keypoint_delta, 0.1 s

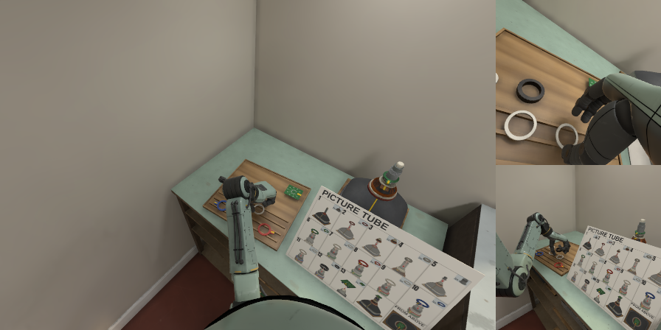R 47 764 506, 0 100 1, 76 0 64, 50, tips 19 22 149, 31 91 150, 8 91 150, -14 48 80. Base. Camera 819, 0 72 69, 100 0 0

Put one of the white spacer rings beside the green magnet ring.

R499517499506501503499501497t500500500m500500500r500500500 B500500500
